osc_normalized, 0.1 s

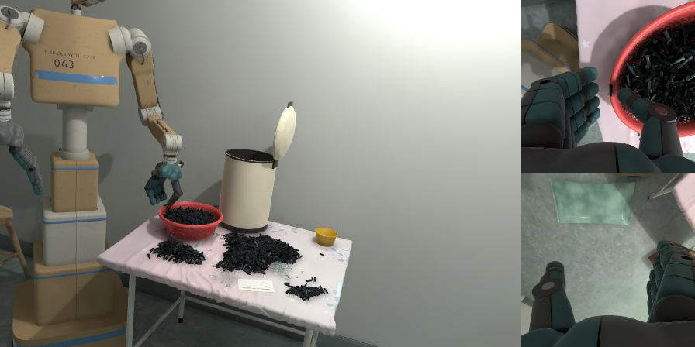R 661 -242 1044, 0 0 -100, 0 100 0, 156, tips 0 -96 181, 43 93 184, 14 93 184, -14 93 184, -43 93 184. L 231 354 803, -5 -3 -100, 76 65 -6, 33, tips 0 31 180, 43 -28 183, 14 -28 183, -14 -28 183, -43 -28 183. Camera 1938 -162 1472, -83 48 -27, 47 87 13

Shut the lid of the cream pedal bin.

[0.002, 0.002, -0.001, 0.000, 0.000, 0.000, -1.00, 0.000, 0.000, 0.000, 0.000, 0.000, 0.000, 0.000, 0.000, 0.000, 0.000, 0.000, 0.000, 0.000, 0.000, 0.000, 0.003, 0.002, -0.019, -0.014, 0.008, 0.000, 0.59, 0.000, 0.000, 0.000, 0.000, 0.000, 0.000, 0.000, 0.000, 0.000, 0.000, 0.000, 0.000, 0.000, 0.000, 0.000]
